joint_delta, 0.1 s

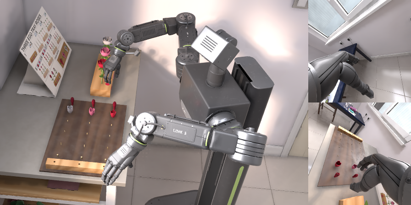R joints 79 114 -87 120 114 -51 -41, 336 -429 168, 0 0 -100, 79 62 0, 46, tips 12 10 105, 20 68 105, 5 68 105, -8 34 56, -18 33 50. L joints -18 131 32 118 93 -65 73, 484 272 353, 0 0 -100, -94 -34 0, 81, tips 13 10 103, 18 -89 104, 3 -90 105, -11 -90 102, -24 -88 86. Torso joints 687. Base. Camera 726 1116 1402, -28 -71 -65, -95 29 10

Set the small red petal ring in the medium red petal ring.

R497452461496525497394499i500500500m500500500r500500499l500500500 L501500500501500500500500 B500500500
